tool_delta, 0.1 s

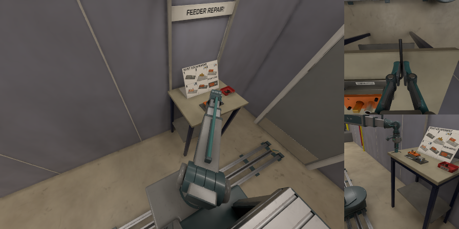R 311 772 635, 1 100 0, -90 1 -43, 5. Base. Camera 1679, 0 77 64, 100 0 0

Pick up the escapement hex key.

R500501499500500500501 B500501500
